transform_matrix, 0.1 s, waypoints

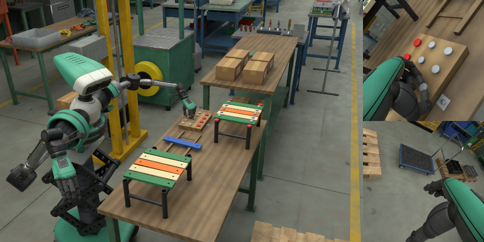R 286 -576 305, 0 1 -100, 70 -71 0, 96, tips 15 -12 123, 21 106 124, 4 106 125, -13 107 122, -28 104 102. L 492 583 24, 0 0 -100, -81 58 0, 5, tips 18 -32 106, 19 -60 107, 6 -43 70, -10 -40 62, -21 -39 56. Base. Camera 948 -1514 1179, -21 85 -48, 97 23 -2
right matrix: 0.715 0.699 0.002 0.286 0.699 -0.715 0.007 -0.576 0.007 -0.003 -1.000 0.305; gripper: 0.096; thumb: 0.015 -0.012 0.123; index: 0.021 0.106 0.124; middle: 0.004 0.106 0.125; ring: -0.013 0.107 0.122; little: -0.028 0.104 0.102
left matrix: -0.581 -0.814 0.000 0.492 -0.814 0.581 0.001 0.583 -0.001 0.000 -1.000 0.024; gripper: 0.005; thumb: 0.018 -0.032 0.106; index: 0.019 -0.060 0.107; middle: 0.006 -0.043 0.070; ring: -0.010 -0.040 0.062; little: -0.021 -0.039 0.056
base: 0.000 0.000 0.000

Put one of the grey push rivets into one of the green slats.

right matrix: 0.715 0.699 0.002 0.287 0.699 -0.715 0.007 -0.576 0.007 -0.003 -1.000 0.305
left matrix: -0.580 -0.814 0.001 0.492 -0.814 0.580 0.002 0.583 -0.002 0.000 -1.000 0.039; gripper: 0.000; thumb: 0.019 -0.038 0.104; index: 0.020 -0.054 0.105; middle: 0.006 -0.044 0.066; ring: -0.010 -0.040 0.059; little: -0.021 -0.040 0.053
base: 0.000 0.000 0.001
